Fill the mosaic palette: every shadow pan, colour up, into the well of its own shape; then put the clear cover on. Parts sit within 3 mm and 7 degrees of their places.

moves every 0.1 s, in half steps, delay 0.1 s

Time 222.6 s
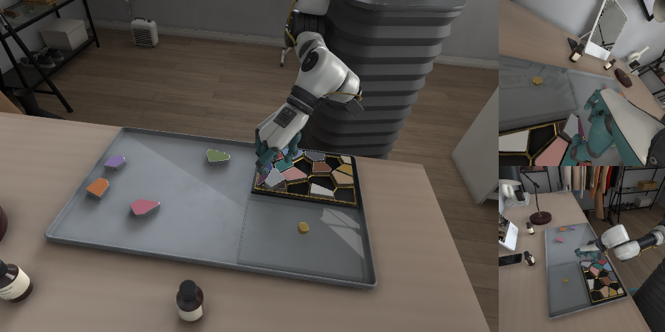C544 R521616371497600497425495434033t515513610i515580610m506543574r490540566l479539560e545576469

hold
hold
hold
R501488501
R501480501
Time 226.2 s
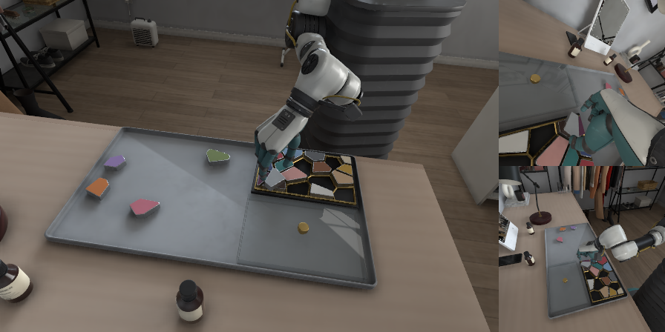C544 R521617371499600501421500439034t515513624i515581626m506544574r490540566l478539560e545576466

hold
R501500501
hold
R503498500
hold
R503502500499502499500
R503512500499502496500
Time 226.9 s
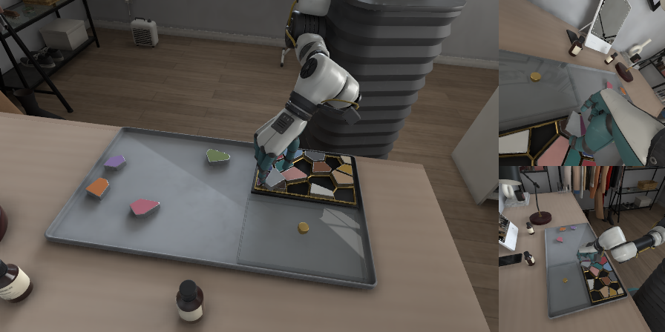C544 R521619371499600501421500439035t515513624i515581626m506544574r490540566l478539560e545576466

R503520500499502496500
R503520500
R503512500
R503506500
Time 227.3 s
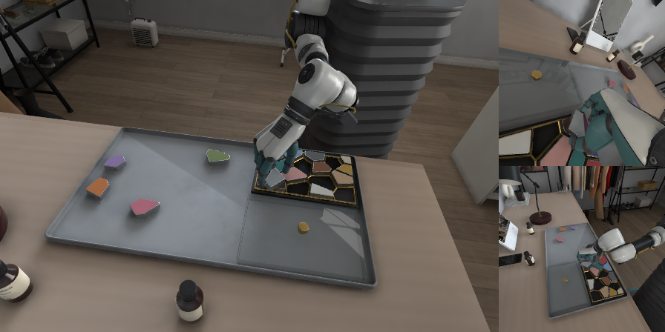C544 R521622371501600500420501440035t515513624i515581626m506544574r490540566l478539560e545576466

hold
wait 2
Rt500505500i500495500
R501498501
Rt500505500i500495500
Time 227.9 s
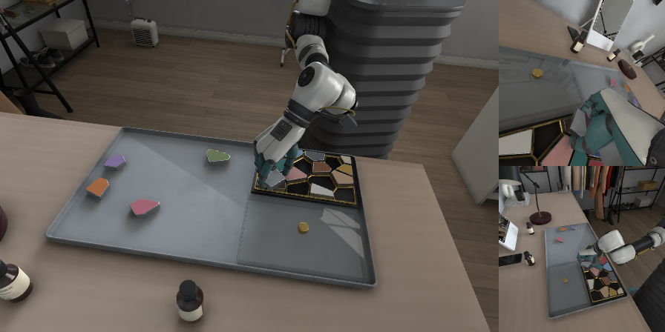C544 R521624371501600500420501440033t515513624i515580626m506544574r490540566l478539560e545576466

Rt500504500i500495500
Rt500501500i500498500
Rt500505499i500494499m500500499r500500499l501500498
Rt500510498i501490498m500500497r500500497
Rt500511498i501489498l501500497
Rt501513498i502488498m500500497r500500497
Ri501488498m500500497r500500497l501500497
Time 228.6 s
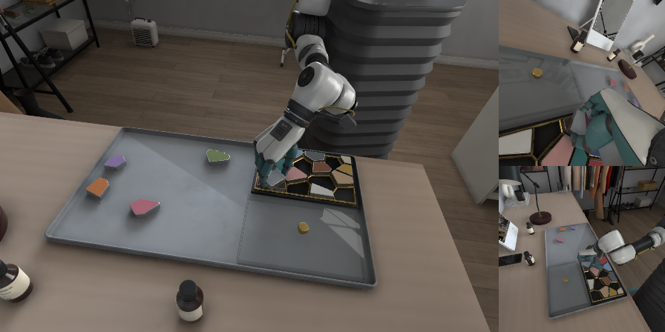C544 R521624371501600500420501440027t515517624i515575625m506544572r490540564l479539558e545576467

Rm500500497r500500497
Rm500500497r500500497l500500498
Rm500500497r500500497l500500498
hold
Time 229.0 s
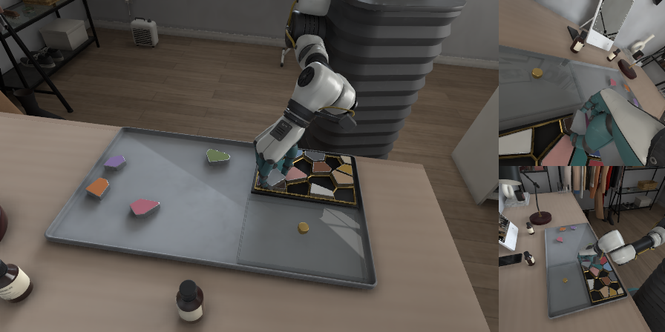C544 R521624371501600500420501440027t515518624i515575625m506544568r490540560l479539555e545576467

R503490500m500500497r500501497l500501498
R503484500
R501474499
R500470500m500501498r499501499l500501499
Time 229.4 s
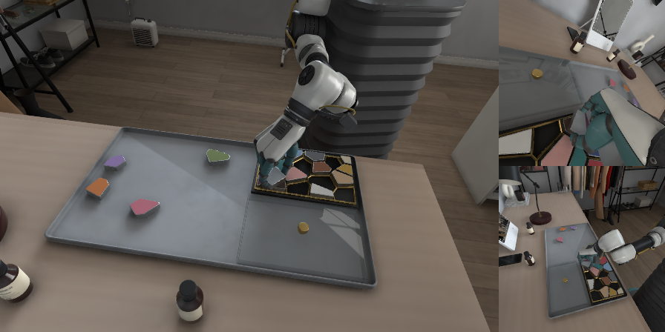C544 R521622371501600500420501440027t515518624i515575625m506544565r490541557l479540552e545576467

R500466500
R499470501
R483482500r500502499l500501499
R462496502
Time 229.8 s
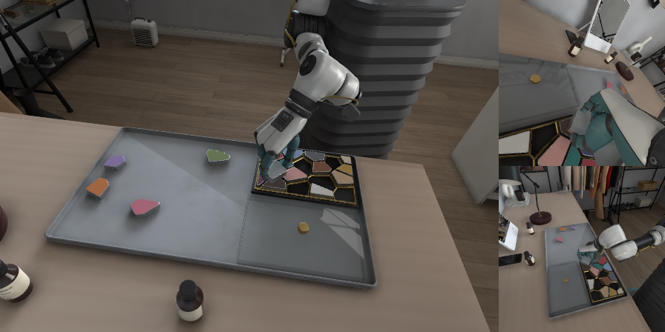C544 R521617371501600500420501440027t515518624i515575625m506545563r490542556l478541551e544576466

R435500504
R414500505
R405504505
R408514505
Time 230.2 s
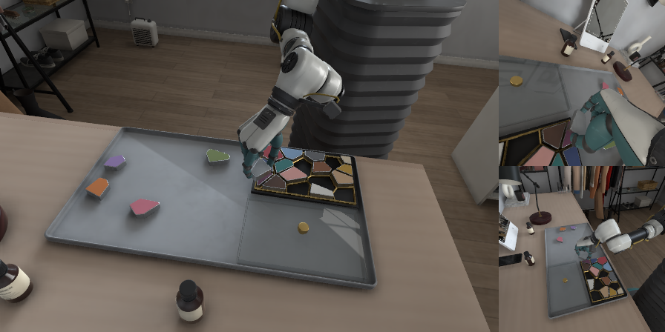C544 R510617371501600500420501440027t515518624i515575625m506545563r490543556l478542551e532574467

R425524502500500503500
R442532502
R463532503
R477526503
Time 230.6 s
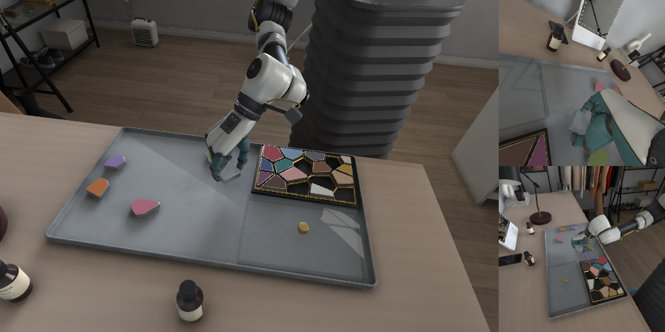C544 R494622372501600501420501440027t515518624i515575625m506545563r490543556l478542551e520569468

R490514502
hold
hold
hold
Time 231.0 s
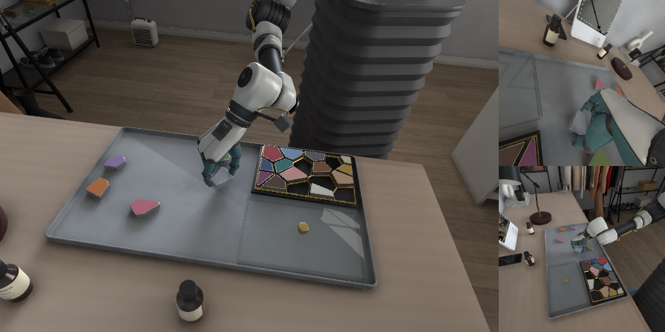C544 R491626373500600500420501440027t515518624i515575625m506545563r490543556l478542551e519569468

R503506500499500501500
R501514499
R501518499
R501512499
R503508500
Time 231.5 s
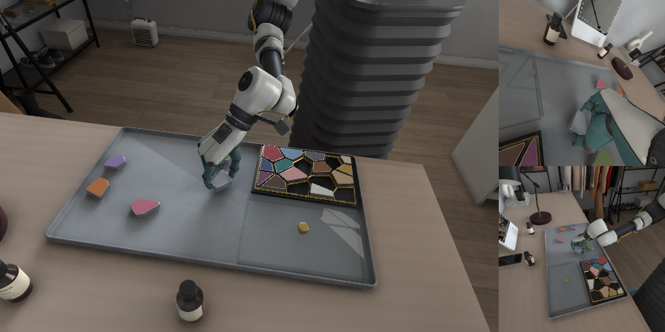C544 R491628372500600500420500440027t515518624i515575625m506545563r490543556l478542551e520569467

Rt500509499i501491499
R501500501t500503500i500497500
Rt500499500i500501500
Rt500497500i500503500
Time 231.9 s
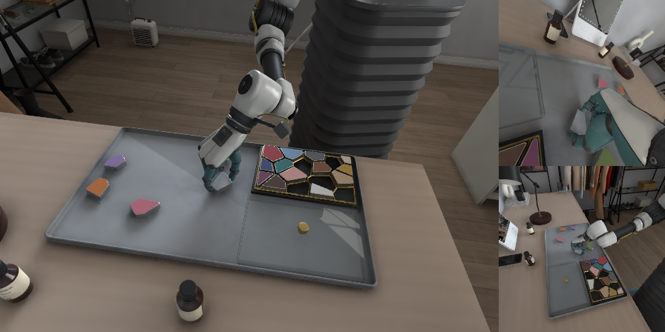C544 R491629372500600500420500440028t515517624i515576625m506545563r490543556l478542551e521570467

Rt500495500i500505500
Rt500493500i500506500m500499505r500498504l500499504
Rt500496500m500498507l500499503
Rm500498508r500498507l501498505
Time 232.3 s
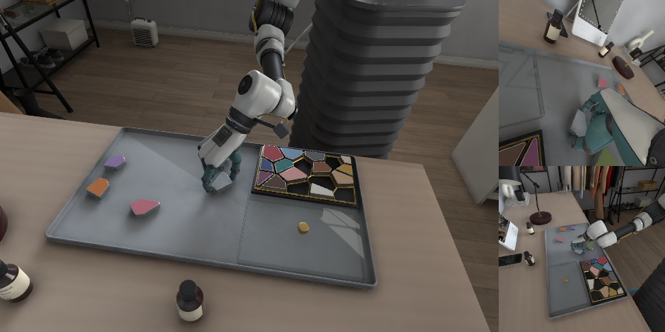C544 R491630372500600500420500440035t515512624i514581625m506544564r490543557l478541551e521569467

Rm500500506r500500504l501499502
Rm500501504r500500504
Rm500501503r500500502l500500502
Rr500500502
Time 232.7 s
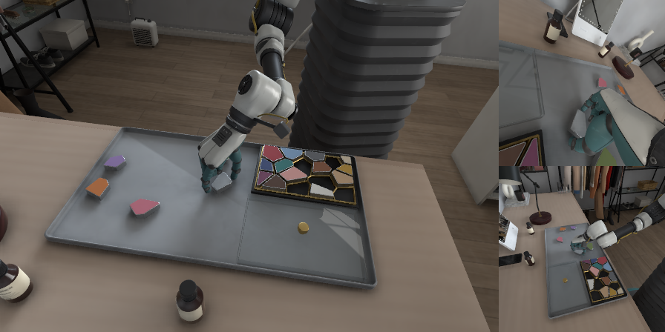C544 R491630372500600500420500440037t515511624i514583625m506543573r490541563l478540556e521569467

Rr500500502
Rl500500502
R503494500r500499501
R503486500
R503468500l501500501
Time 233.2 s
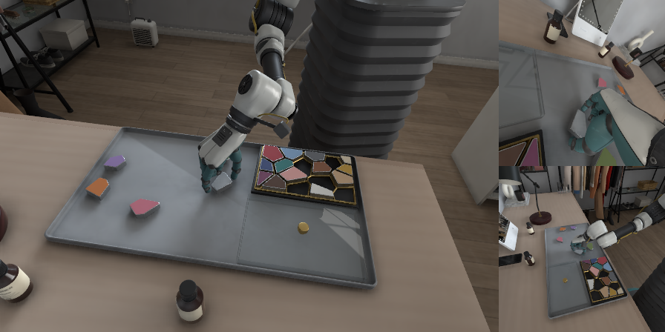C544 R491629372500600500420500440038t515511624i514583625m506543574r490540566l478539559e521570467

R501448499
R503446500
R501466501
R501488501
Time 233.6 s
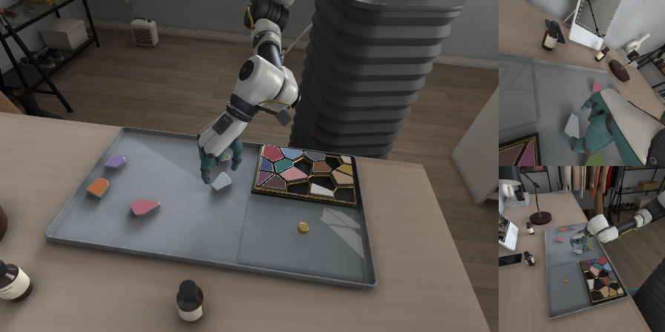C544 R491621372500600500420500440038t515511624i514583625m506543574r490540566l479539559e518568468

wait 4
R501498499
hold
hold
R501496499
hold
hold
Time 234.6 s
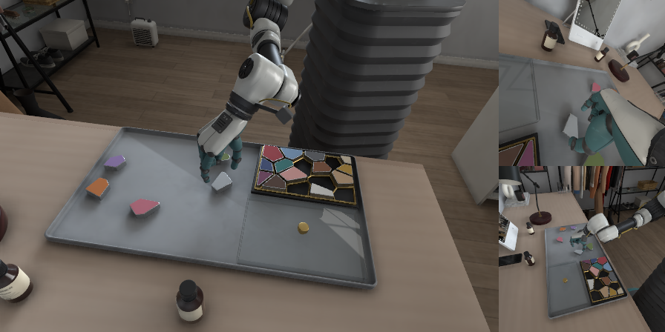C544 R491621372500600500420500440038t515511624i514583625m506543574r490540566l479539559e517568468

Ri500501500
Rt500495501i500507501
Rt500487501i500515500
Rt500481499i500519498
Rt500483498i501515498
hold
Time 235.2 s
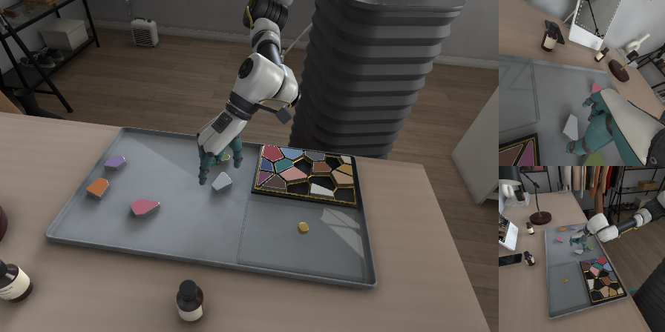C544 R491621372500600500420500440057t515498625i514598625m506543574r490540566l479539559e517568468

hold
hold
hold
Rt500511501i499488501
hold
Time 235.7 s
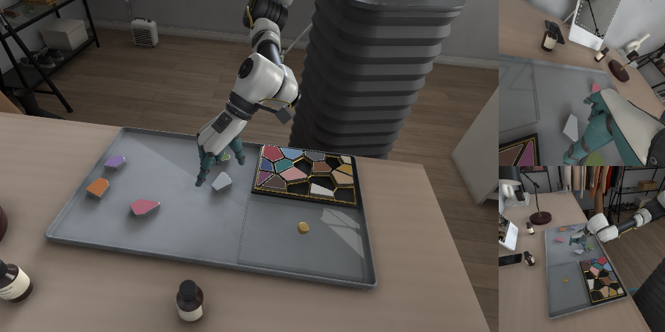C544 R491621372500600500420500440070t515488623i515604624m506543574r490540566l479539559e517568468

Rt500513500i500488499
R501498501500498500500t500510496i500490490
Rt500512489i500489485
Rt500510486i500496493
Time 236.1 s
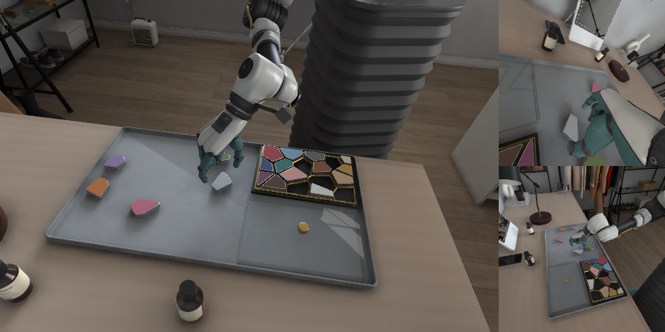C544 R491621372500600500421500439043t515505622i515584620m506543574r490540566l479539559e517568468

R503496500t500503493i501498493
R503496500500498500500t500501498i501498498
Rt500503500i501494496m500500499r500500499l500500499
R501498501t500502497i500500499m499500500r500501500l500499500
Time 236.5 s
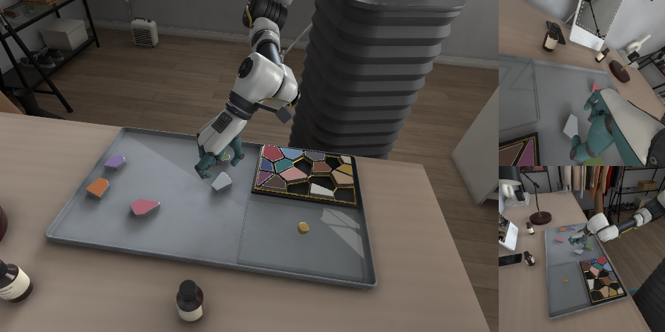C544 R491621372500600500421500439035t515512613i516580611m506543574r490540566l479539559e517567468

R501504501t500500498m500500501r500500501
R501512501500498500500t500499498m500500501r500500501l500500501
R503522500
R503528500t500500499
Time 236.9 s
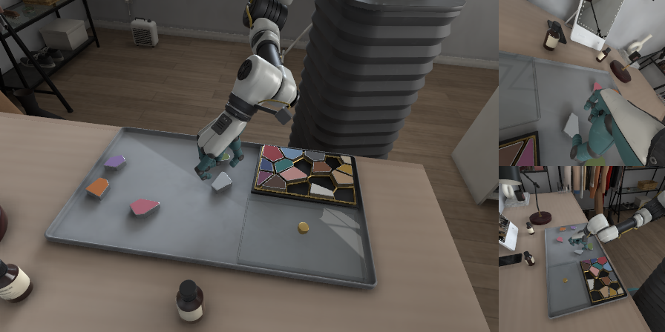C544 R491622372500600500422500438033t515513610i516580610m506543575r490540566l479539560e517568469

R503528500
R503522500
R503512500
hold
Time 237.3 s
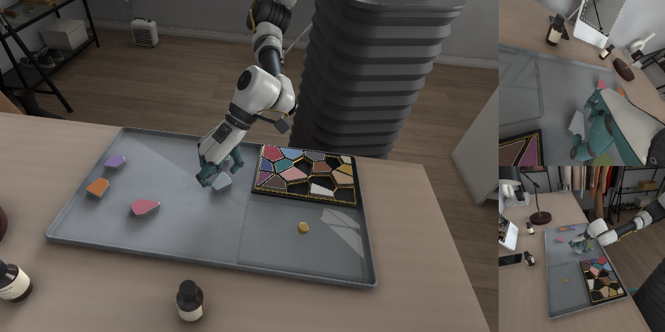C544 R491628372500600500422500438033t515513609i516580610m506543575r490540566l478539560e519569468

hold
hold
R500504500
R500512500
R501514501
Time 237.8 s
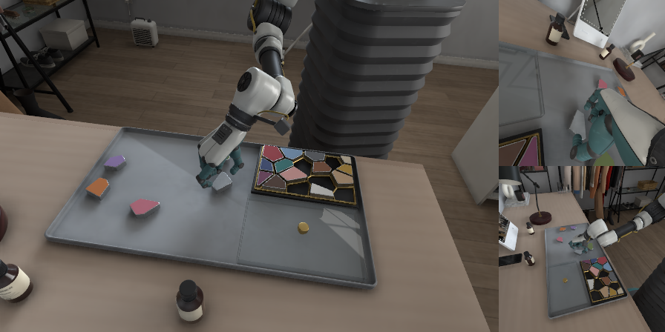C544 R491629372500600500422500438033t515513609i516580610m506543575r490540566l478539560e520569468

R501510501
R503504500
R503502500
hold
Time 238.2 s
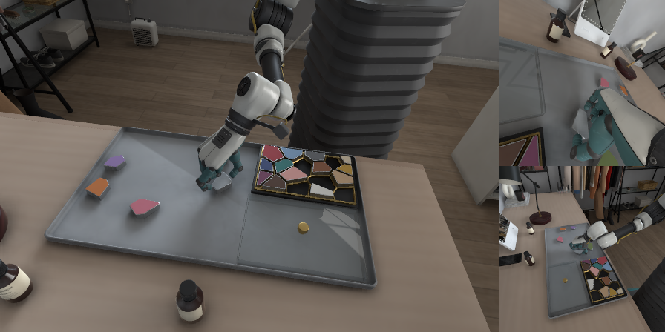C544 R491631372500600500422500438033t515513609i516580610m506543575r490540566l478539560e521570467

hold
hold
Rt501505497i501495497
hold
Rt501505498
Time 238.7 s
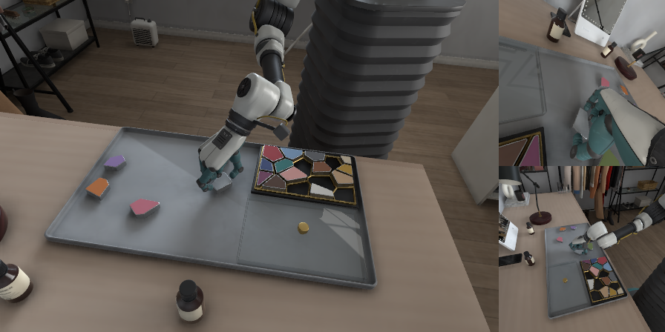C544 R491632372500600500422500438029t516516608i516577608m506543575r490540566l478539560e521570467

Rt501505499i501495500
Rt500501500i500499500
R500498500t500503499i500497499m500500499r500500499l500500499
Rt500505499i500495499m500500497r500500497l501500497
Rt500506499i501494499
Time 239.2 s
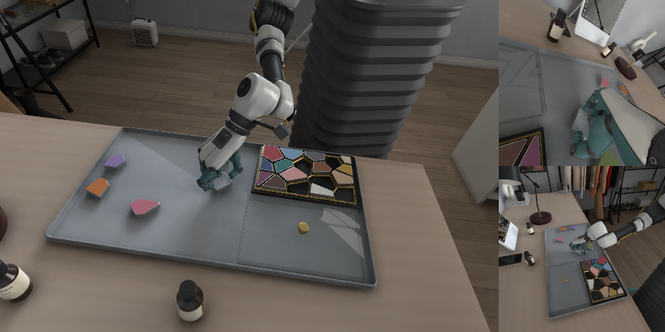C544 R491632372500600500422500438026t516518607i516575607m506543575r490540566l478539560e521570467

Rt500507498i501493498m500500497r500500497l501501497
Rm500500497r500500497l501500497
Rm500500497r500500497l500500498
Rm500500497r500500497l500500498
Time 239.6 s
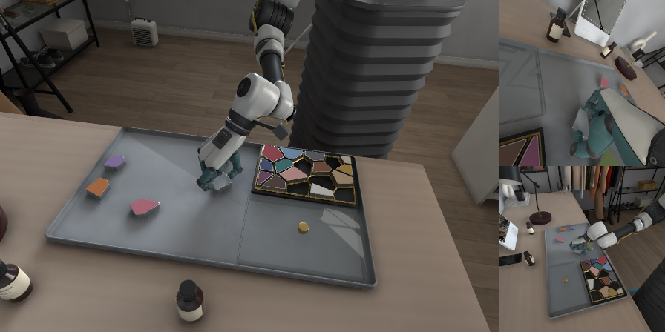C544 R491631372500600500422500438026t516519607i516576608m506544571r490540562l479540556e521570467

hold
Rm500500497r500501497l500501498
R503492500
R503486500m500500497r500501498l500501498
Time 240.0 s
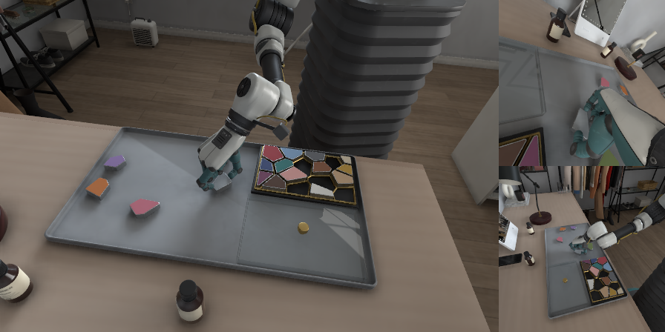C544 R491631372500600500422500438026t517519607i516576608m506544567r490540559l479540553e521570467

R501474499
R503466500500502500500m500501498r499501498
R517460500500508500500
R535458498500518500500
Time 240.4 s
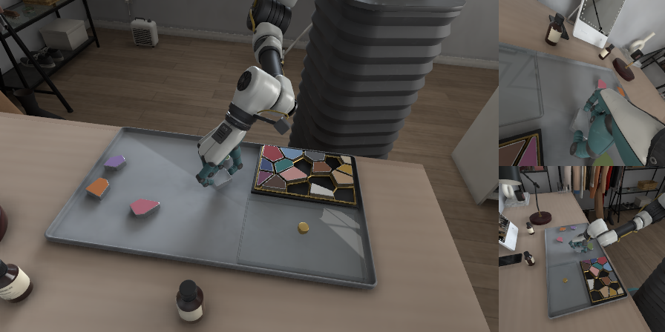C544 R491627373500600500421500438026t517519607i516576608m506544564r490541557l478541552e520569468

R557460494500530500500m500501499r500502499l500501499
R575468492500540500500
R590478491500548500500
R600484492500554500500
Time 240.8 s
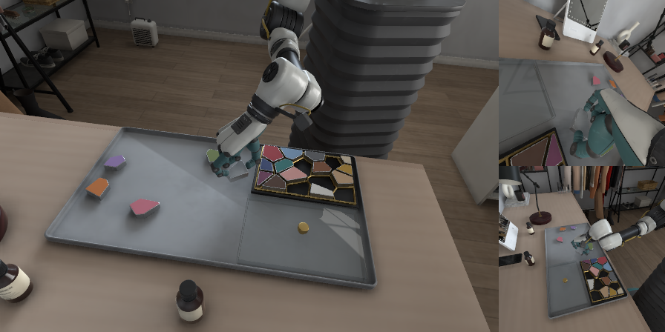C544 R502621372500600499410500457027t517519607i516576608m506545563r490543556l478542551e528572465

R602492490503556500500
R600496492503556500500
R595502492500552500500
R582506493500544500500
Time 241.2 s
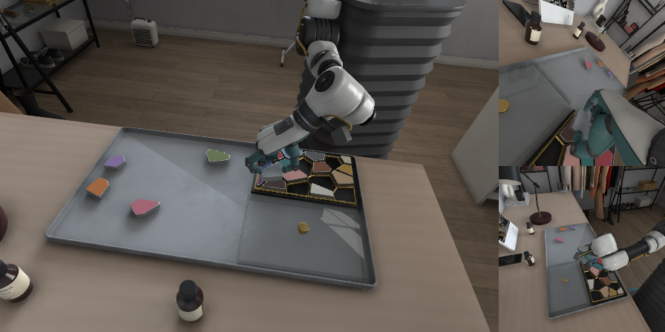C544 R522619370500600500400500493027t517519607i516576608m506545563r490543556l478542551e551575454

R565514496500536500500
R551516497500528500500
R534518500501518499500
R521514498501510499500
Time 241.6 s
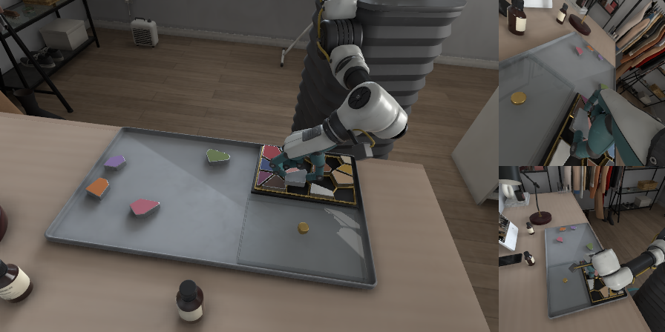C544 R534622369500600500401500516027t517519607i516576608m506545563r490543556l478542551e563573446

hold
hold
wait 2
R501498501
R501502501
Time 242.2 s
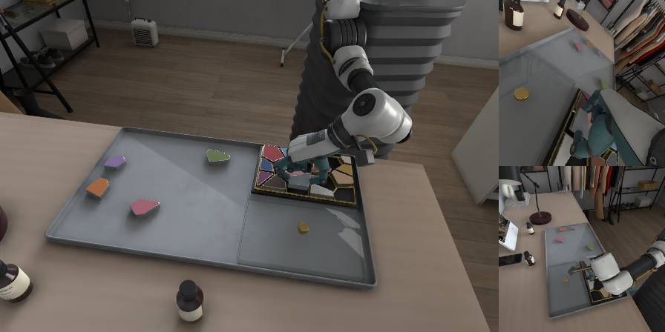C544 R535624369501600500402501519027t517519607i516576608m506545563r490543556l478542551e564572444

R503512503499500501500
R503516503
R503518503
R501512501t498506499
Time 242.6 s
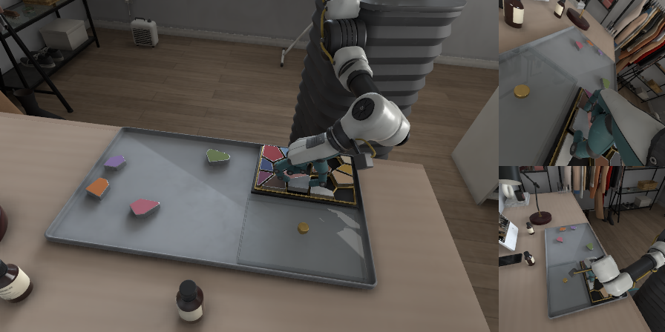C544 R536627369500600500402500519027t517519607i516576608m506545563r490543556l478542551e564572444

R501508501
R501504501
R501502501
Rt500504499i500496499
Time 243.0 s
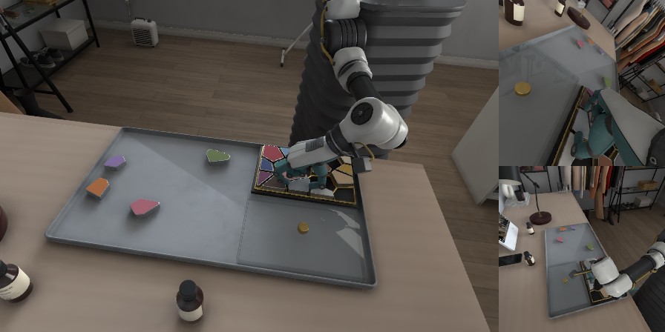C544 R536629369500600500402500519027t515518607i516575607m506545563r490543556l478542551e564572444

Rt501500500i500500501
Rt500498500i500502500
Rt499498501
hold
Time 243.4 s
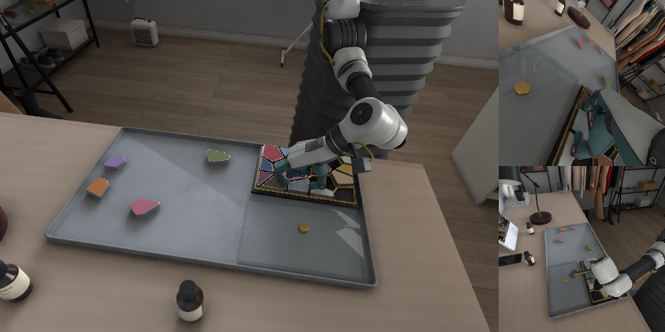C544 R536629369500600500402500519028t515518607i516576608m506545563r490543556l478542551e564572444

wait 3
R501492501
R501482501t500498501
R503462500t500499500m500500501r500499501l500500501
R503448500t501500499m500499505r500498504l500498504
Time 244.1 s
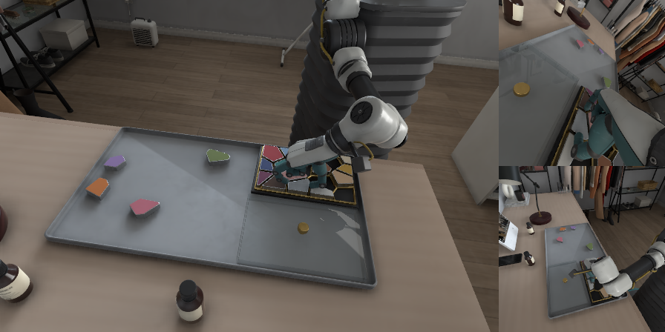C544 R535628369500600500402500519030t514516608i516577607m506545563r490543556l478542551e564572444

R501458501m500498507l500499503
R501480501m500498508r500498506l500499504
Rm500500506r500500504
Rm500500504r500500504l501498504
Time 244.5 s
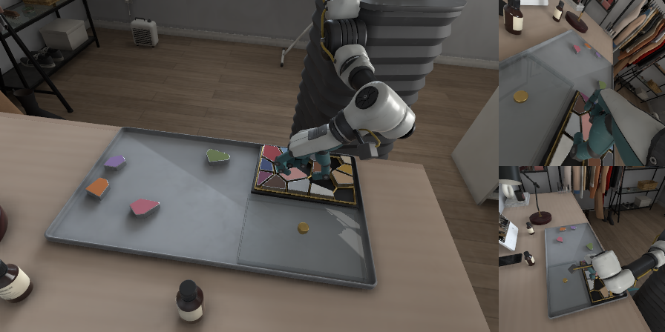C544 R536621369500600500402500519029t516516607i516577607m506543570r490541560l478541554e565572445

Rr500500502
Rt500499501i499501502l501499502
Rt502496508i499507510
Rt502487515i498517516r500500501
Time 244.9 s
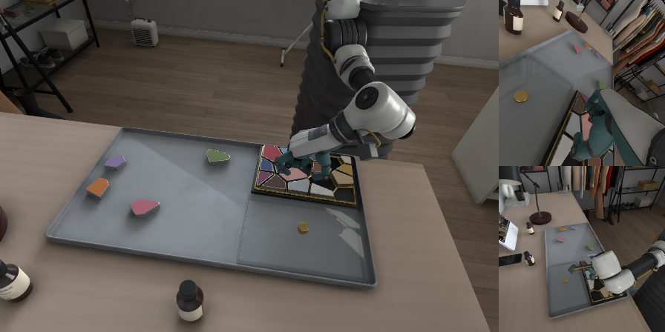C544 R536621369500600500402500519030t516516608i516578609m506543574r490541564l479539558e565572444

Rt500478514i500522513l500500501
Rt497477507i501516506r500500502
Rt500486502
Rt499494500i500504499
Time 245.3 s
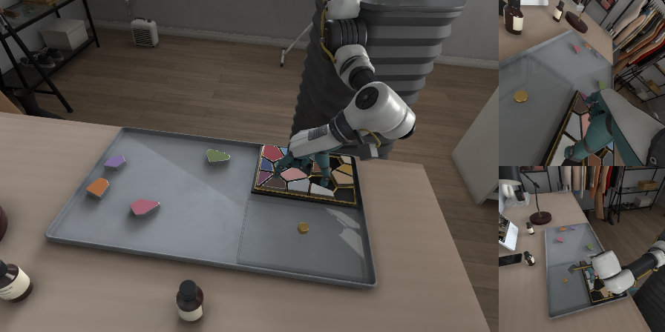C544 R536621369500600500402500519066t515492623i515602624m506543574r490540566l478539559e565572444

Rt500498500
hold
Ri500501500
hold
hold
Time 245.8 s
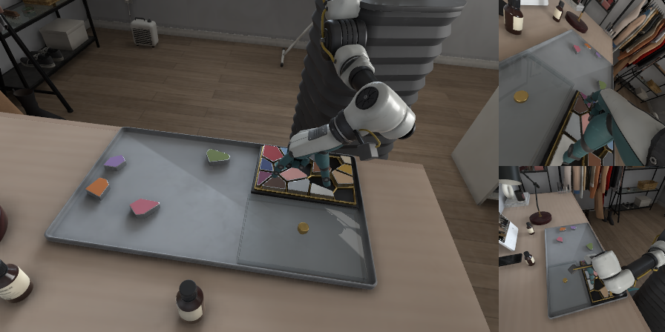C544 R536621369500600500402500519071t515488623i515606623m506543574r490540566l478539559e565572444

hold
R489488509500504500500t500502500i500496501
R473482519500508500500t500511501i500484502
R452480529500512500500t500514501
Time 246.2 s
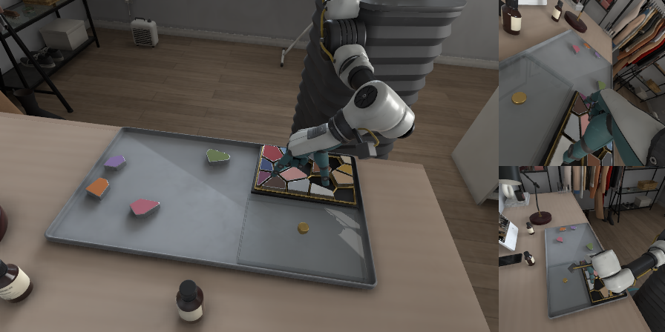C544 R534620369500600500402500520068t515490623i515603624m506543574r490540566l478539559e564572445

R438484537500516500500t500507500i500494500
R424488546500520500500t500506500i500498500
R417490550500522500500t499505500i500496500r500500499
R413494552500522500500t500509501i501491501m500500498r500500498l501501498
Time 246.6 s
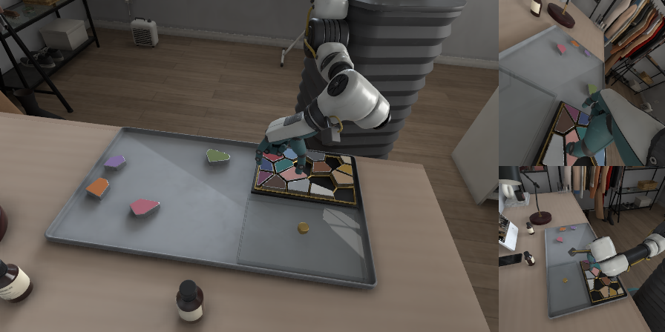C544 R521618377500600500405501531050t515502624i515591625m506543574r490540566l478539559e555574449

R414494550500522500500t500501500i500500499m500500501r500499500l501500500
R413496552501522501500i500503500m500500501r500500501l500500501
R414498550501522501500r500500501
R420504548501520501500
